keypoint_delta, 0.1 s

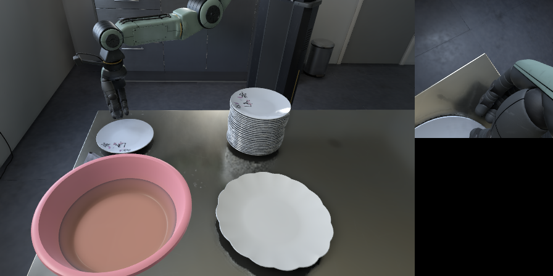R -291 547 804, 21 86 -47, -35 52 78, 20, tips 20 36 148, 27 76 150, 5 76 150, -16 76 146. Camera 592, 3 62 78, 100 -4 0

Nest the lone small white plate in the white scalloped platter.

R500505500501498497498503504t500500500i500500500m500500500
